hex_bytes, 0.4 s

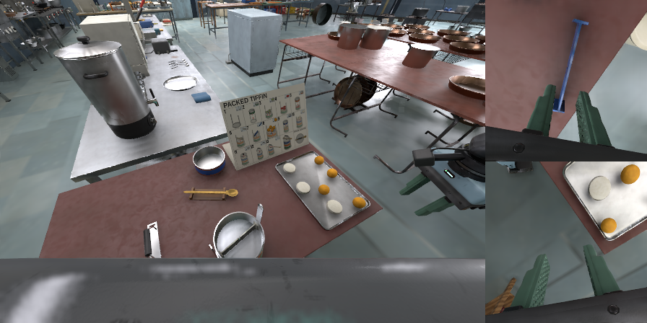R 400 342 179, 0 100 0, -4 0 100, 42. L -542 510 1, 0 100 0, -75 0 -67, 26. Base. Head 0 49. Camera 588, 0 75 66, 100 0 0

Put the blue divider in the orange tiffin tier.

8008008008008008009F37F87F5A09800800800C3C800800800800800
